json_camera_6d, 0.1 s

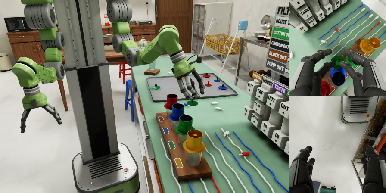R -457 120 936, 4 91 42, 92 -20 34, 126, tips 18 -74 147, 18 74 147, -18 74 147, -18 -74 147. L 205 -9 851, 45 89 10, -58 37 -73, 30, tips 19 23 147, 18 -23 146, -18 -12 148, -18 11 148. Base. Camera 579, -4 -91 -42
{"right": {"position": [-0.457, 0.120, 0.936], "rotation": [-0.395, -0.374, 0.839, 0.918, -0.200, 0.343], "gripper": 0.126, "thumb": [0.018, -0.074, 0.147], "index": [0.018, 0.074, 0.147], "middle": [-0.018, 0.074, 0.147], "ring": [-0.018, -0.074, 0.147]}, "left": {"position": [0.205, -0.009, 0.851], "rotation": [0.683, -0.266, -0.680, -0.578, 0.373, -0.726], "gripper": 0.030, "thumb": [0.019, 0.023, 0.147], "index": [0.018, -0.023, 0.146], "middle": [-0.018, -0.012, 0.148], "ring": [-0.018, 0.011, 0.148]}, "base": [0.000, 0.000, 0.000]}

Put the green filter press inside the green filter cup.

{"right": {"position": [-0.457, 0.120, 0.936], "rotation": [-0.395, -0.375, 0.839, 0.918, -0.201, 0.342], "gripper": 0.126, "thumb": [0.018, -0.074, 0.147], "index": [0.018, 0.074, 0.147], "middle": [-0.018, 0.074, 0.147], "ring": [-0.018, -0.074, 0.147]}, "left": {"position": [0.180, 0.009, 0.807], "rotation": [0.644, -0.245, -0.724, -0.640, 0.345, -0.686], "gripper": 0.030, "thumb": [0.019, 0.023, 0.147], "index": [0.018, -0.023, 0.146], "middle": [-0.018, 0.006, 0.140], "ring": [-0.018, -0.005, 0.140]}, "base": [0.000, 0.000, 0.000]}
